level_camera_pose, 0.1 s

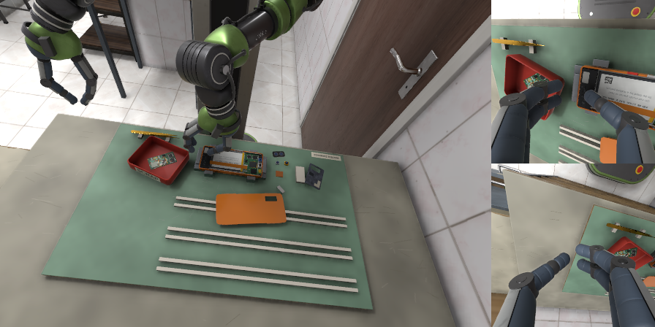R -336 407 434, 7 97 -25, 97 0 26, 8, tips 0 -13 145, 12 12 147, -12 12 147. L -49 481 371, -34 94 4, 93 35 -8, 30, tips 0 24 145, 12 -23 147, -12 -23 147. Base. Camera 1388, 10 82 57, 99 -13 0
R416602359507597475597500526008t500500500i500500500m500500500 L488620343466594504593535492030t500500500i500500500m500500500 B500500500

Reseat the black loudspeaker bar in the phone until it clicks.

R416602358 L487620342457590504590543492030m500501500
